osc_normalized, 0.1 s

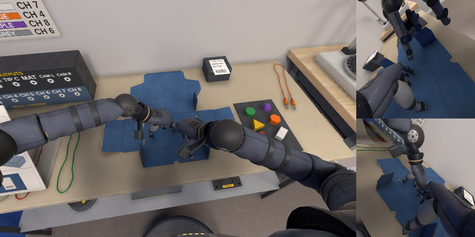R 394 -67 95, 1 15 -99, 92 38 7, 71, tips 15 -12 123, 15 104 124, 6 44 74, -10 40 66, -21 39 59. L 490 -11 16, 1 0 -100, -15 99 0, 58, tips 15 3 124, 15 -96 125, 6 -44 74, -10 -40 66, -22 -39 60. Camera 120 -11 616, 58 -9 -81, -15 -99 0

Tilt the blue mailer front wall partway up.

[-0.001, -0.039, 0.016, -0.016, -0.014, 0.097, -0.40, -0.005, 0.023, 0.008, 0.000, -0.034, 0.010, 0.000, 0.000, 0.000, 0.000, 0.000, 0.000, 0.000, 0.000, 0.000, 0.000, 0.000, 0.000, 0.000, 0.000, 0.000, -0.13, 0.000, 0.000, 0.000, 0.000, 0.000, 0.000, 0.000, 0.000, 0.000, 0.000, 0.000, 0.000, 0.000, 0.000, 0.000]
